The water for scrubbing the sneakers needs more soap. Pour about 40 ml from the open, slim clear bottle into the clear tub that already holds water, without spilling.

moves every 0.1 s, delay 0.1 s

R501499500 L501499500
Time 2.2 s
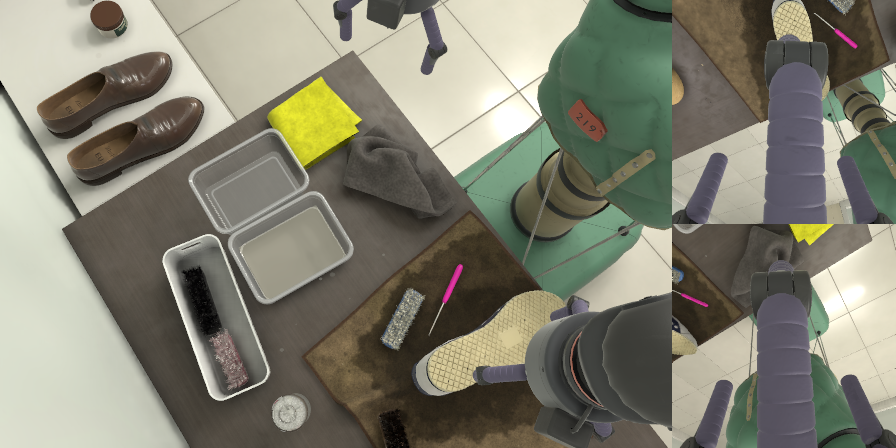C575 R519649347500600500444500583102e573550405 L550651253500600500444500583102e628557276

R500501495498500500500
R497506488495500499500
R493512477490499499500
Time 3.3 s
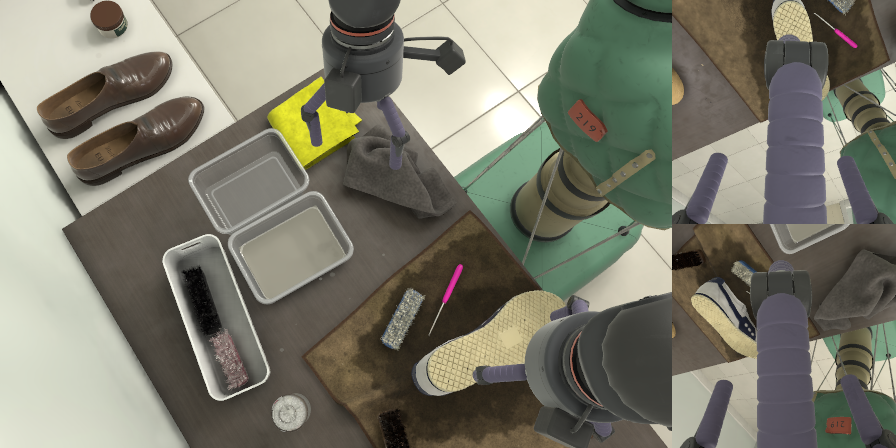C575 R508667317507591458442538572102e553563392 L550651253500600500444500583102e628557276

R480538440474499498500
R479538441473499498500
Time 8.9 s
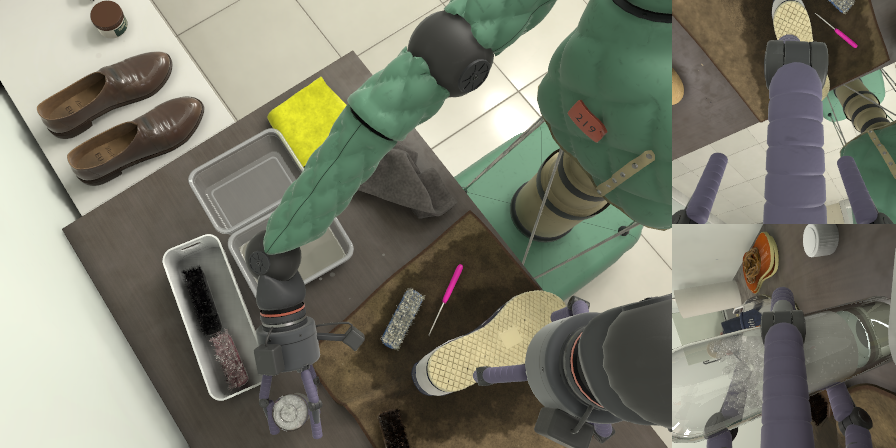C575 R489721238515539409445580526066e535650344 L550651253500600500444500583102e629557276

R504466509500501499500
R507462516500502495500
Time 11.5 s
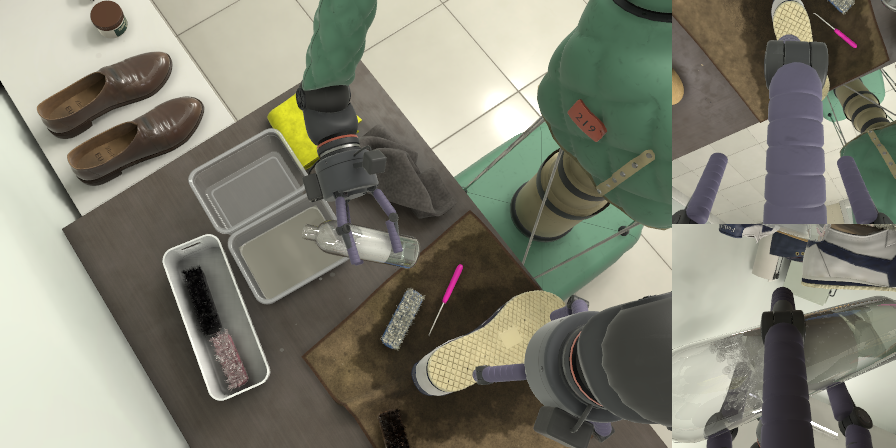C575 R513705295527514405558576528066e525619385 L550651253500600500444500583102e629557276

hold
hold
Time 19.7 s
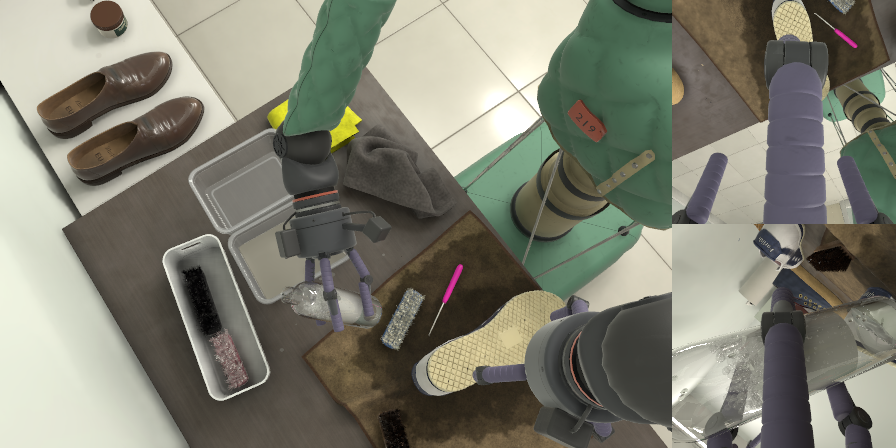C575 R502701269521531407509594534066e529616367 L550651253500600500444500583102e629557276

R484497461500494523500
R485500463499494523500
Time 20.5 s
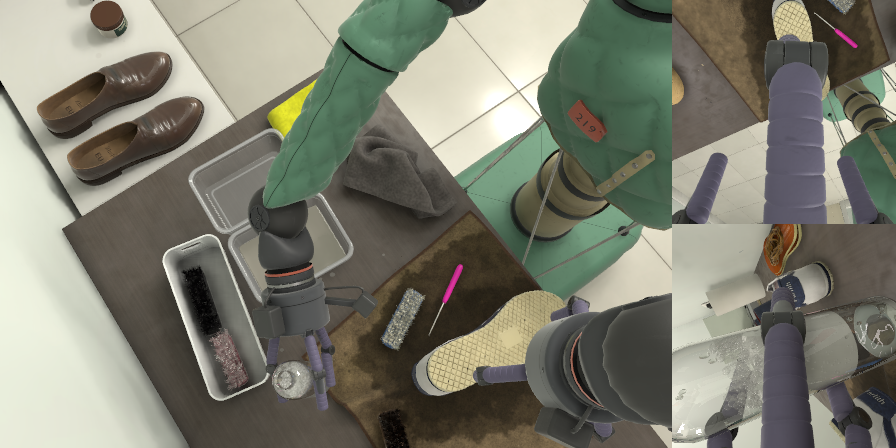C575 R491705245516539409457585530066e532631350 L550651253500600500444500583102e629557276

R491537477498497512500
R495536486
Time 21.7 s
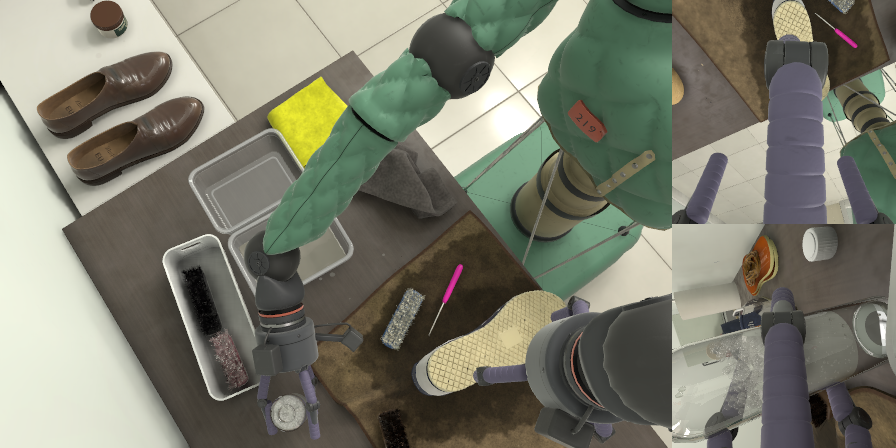C575 R488721237514540409445579526066e536653344 L550651253500600500444500583102e629557276

R506499502499500499500
R507498503
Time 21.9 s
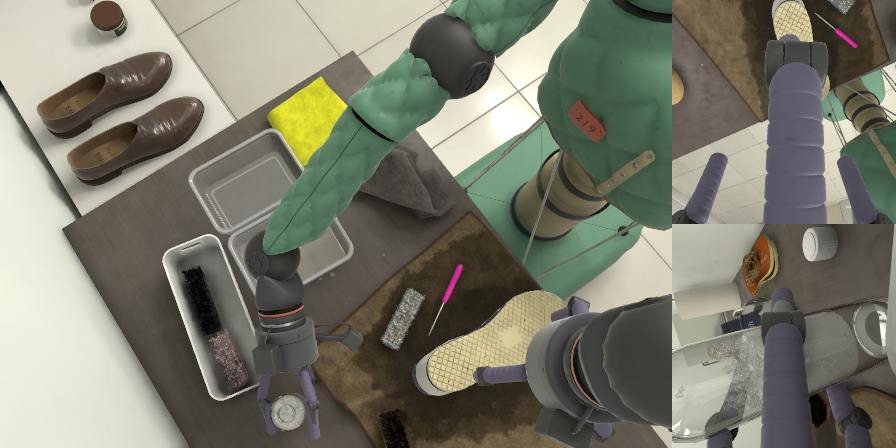C575 R488721237514539409445579526066e536653344 L550651253500600500444500583102e629557276

R507498503
R504494506
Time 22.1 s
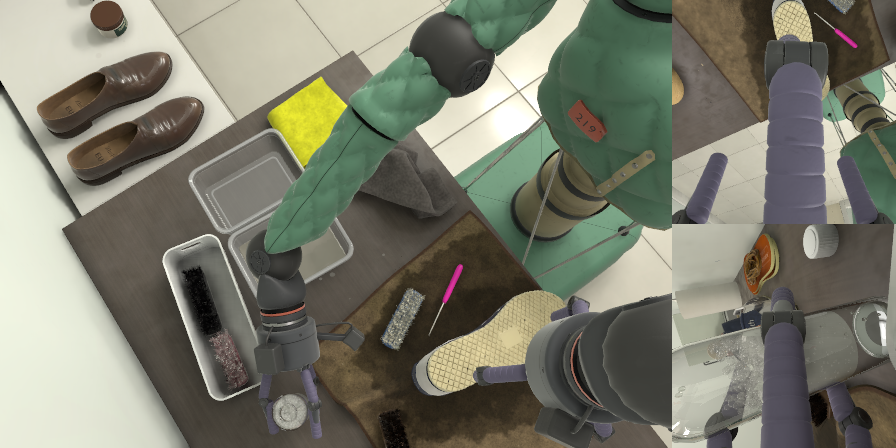C575 R489721238514539409445580526076e536652344 L550651253500600500444500583102e629557276

R501489510
R499483516
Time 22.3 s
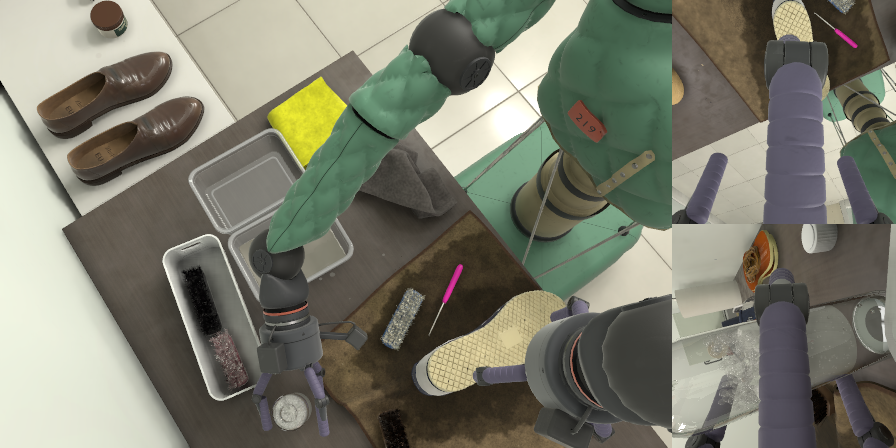C575 R489721238514539409445580526102e535650345 L550651253500600500444500583102e629557276

R498479521
R497474527500499500500
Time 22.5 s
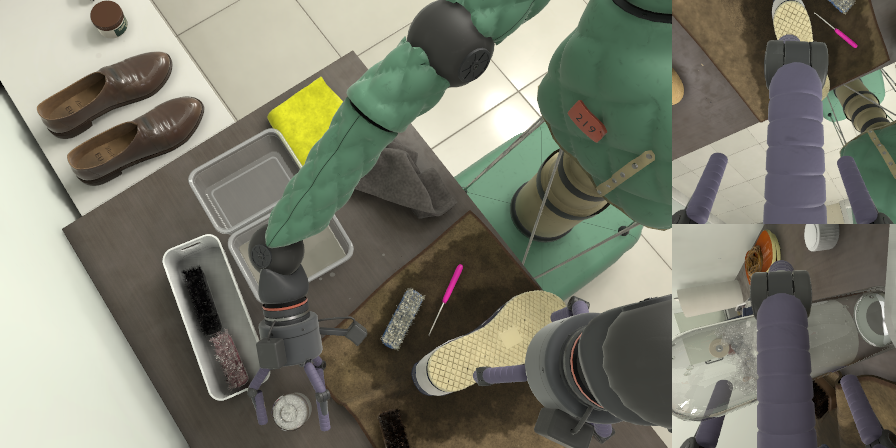C575 R489719241514539409446580526102e534645347 L550651253500600500444500583102e629557276

R497470532
R498468537
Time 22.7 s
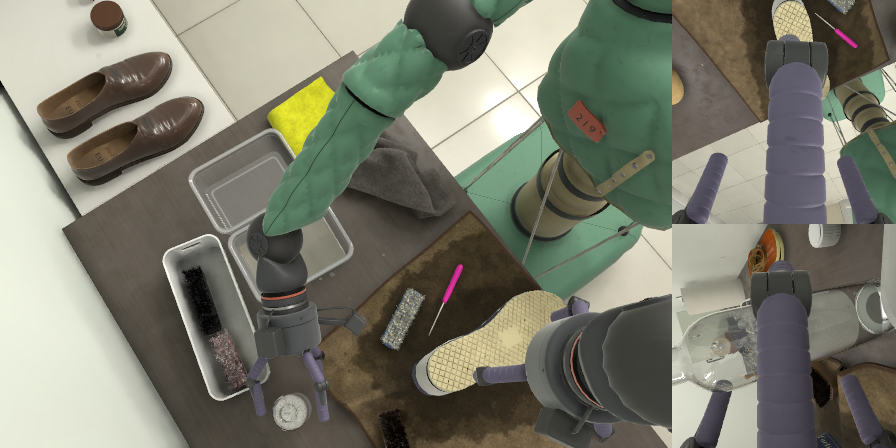C575 R488715245514539409445580525102e532639351 L550651253500600500444500583102e629557276

R500468541
R503471543e491457530
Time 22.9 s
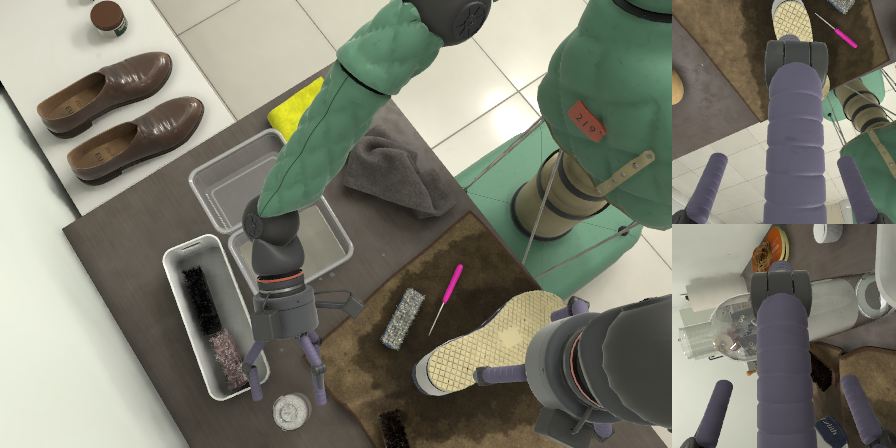C575 R488710250514539409445580525102e531632355 L550651253500600500444500583102e629557276

R507475543
R511481539
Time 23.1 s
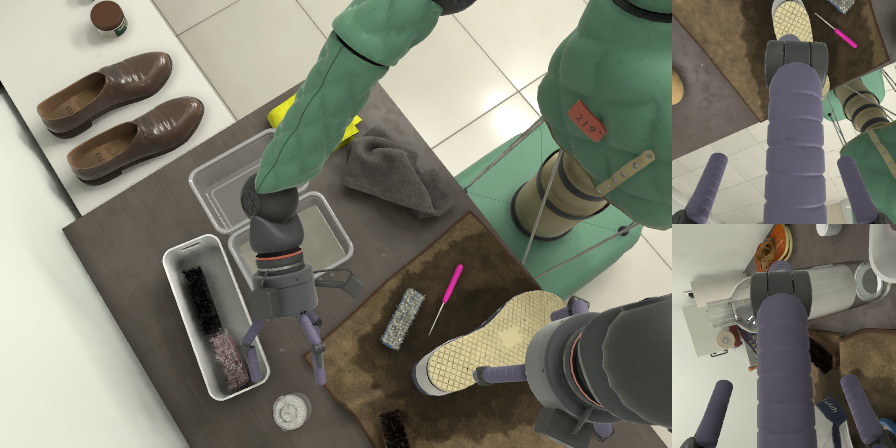C575 R488705257514539409445580525102e530624360 L550651253500600500444500583102e629557276

R513487533
R511493522
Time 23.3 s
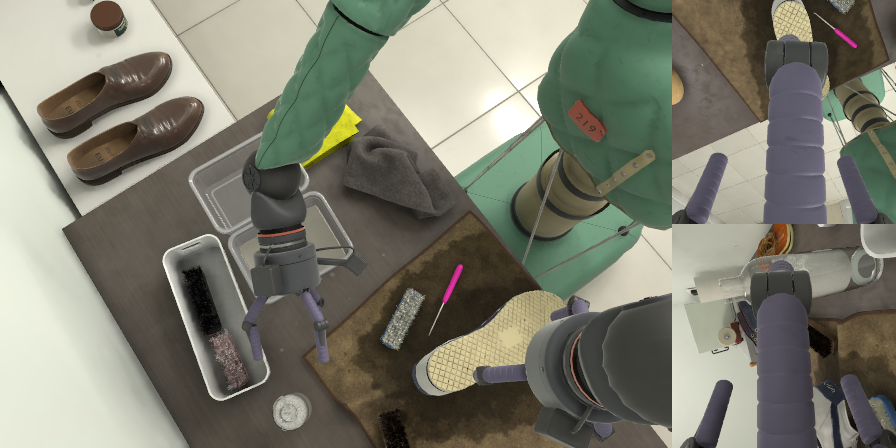C575 R490703264514539409445580525102e530619365 L550651253500600500444500583102e629557276

hold
hold
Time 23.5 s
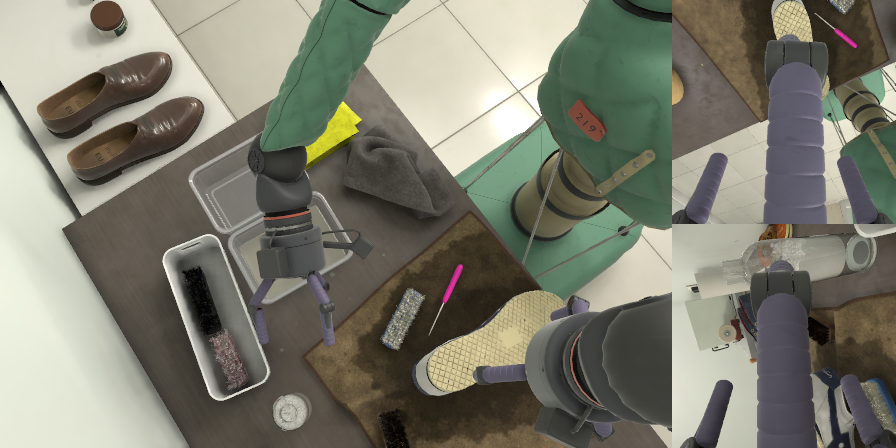C575 R492702267514539409445580525102e530618366 L550651253500600500444500583102e629557276

L501499500
hold
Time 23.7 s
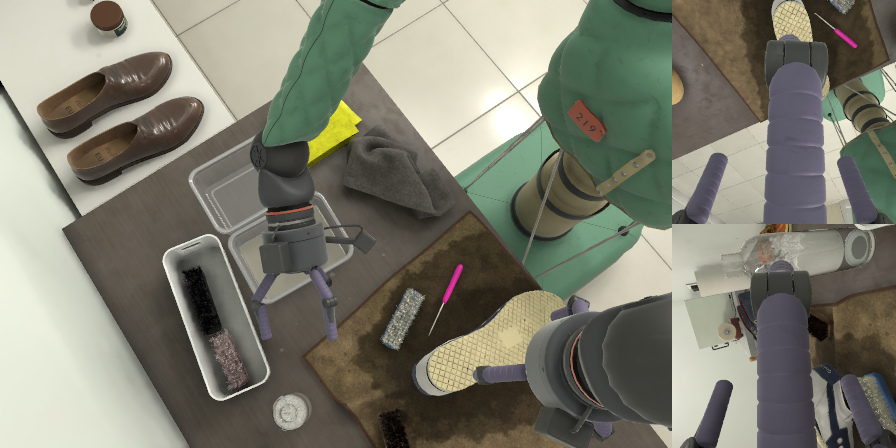C575 R492702267515539409445580525102e530618367 L550651253500600500444500583102e629557276

hold
hold
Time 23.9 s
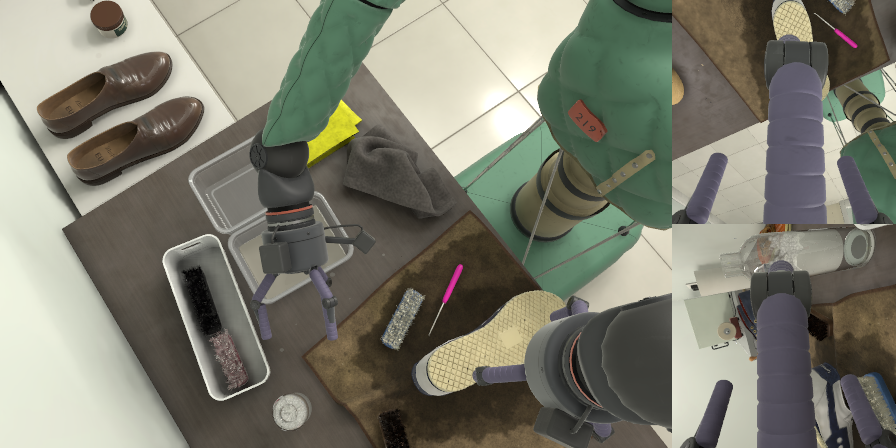C575 R492702268515539409445580525102e530618367 L550651253500600500444500583102e629557276

hold
hold
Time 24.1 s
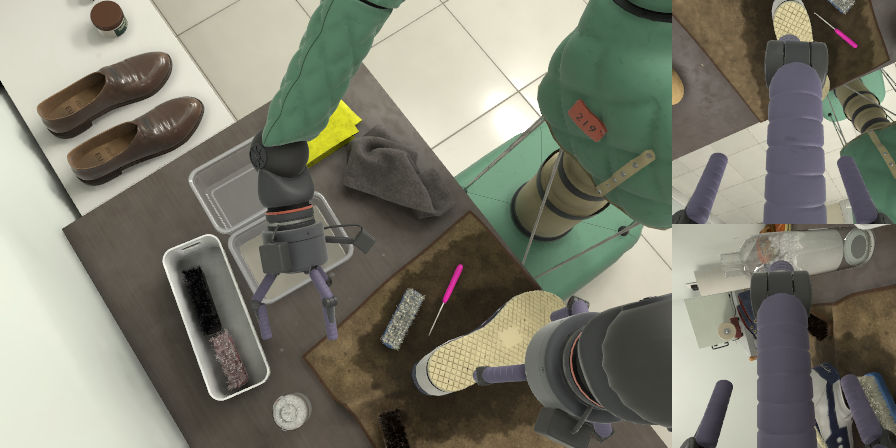C575 R492702268515539409445580525102e530618367 L550651253500600500444500583102e629557276

hold
hold
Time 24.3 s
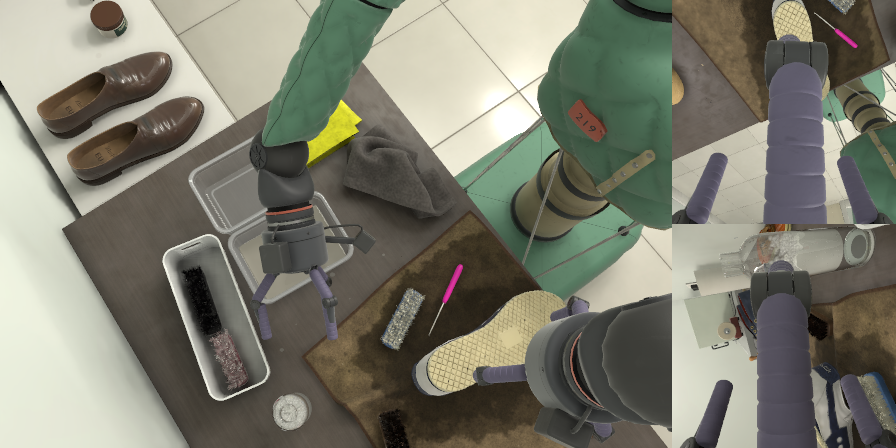C575 R492702268515539409445580525102e530618367 L550651253500600500444500583102e629557276

hold
hold
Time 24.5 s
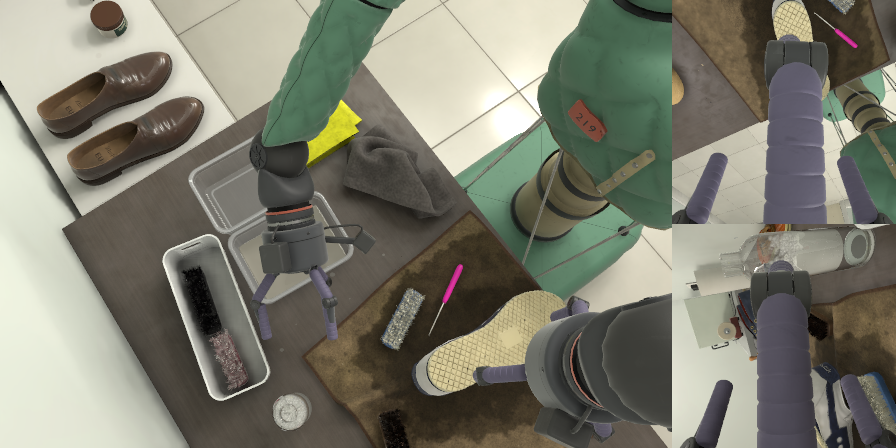C575 R492702268515539409445580525102e530618367 L550651253500600500444500583102e629557276

hold
hold
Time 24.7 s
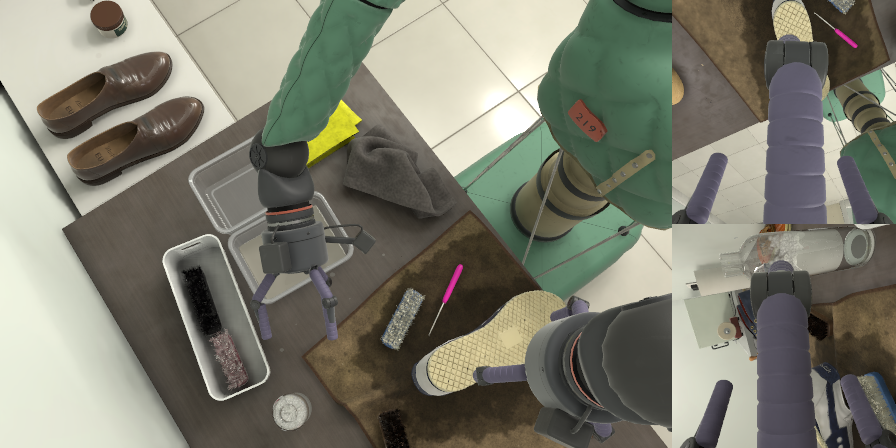C575 R492702268515539409445580525102e530618367 L550651253500600500444500583102e629557276

hold
hold
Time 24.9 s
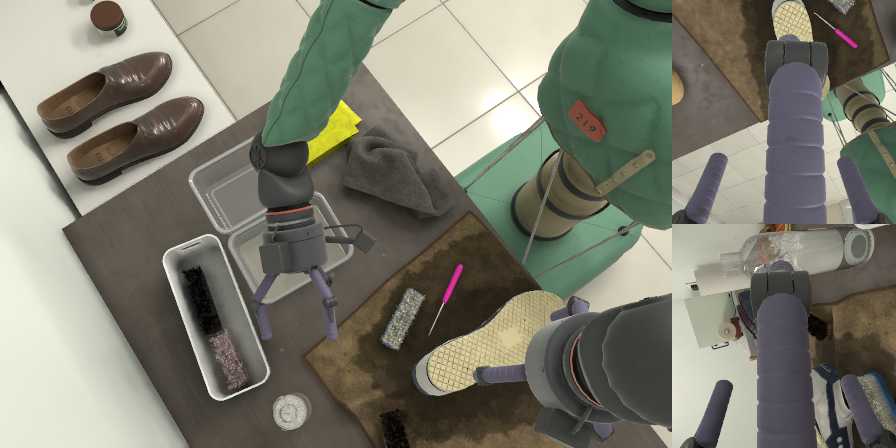C575 R492702268515539409445580525102e530618367 L550651253500600500444500583102e629557276

hold
hold
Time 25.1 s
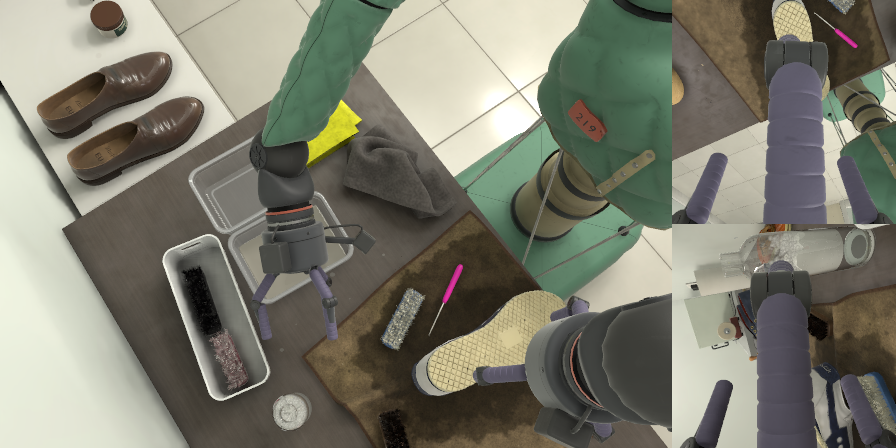C575 R492702268515539409445580525102e530618367 L550651253500600500444500583102e629557276

done
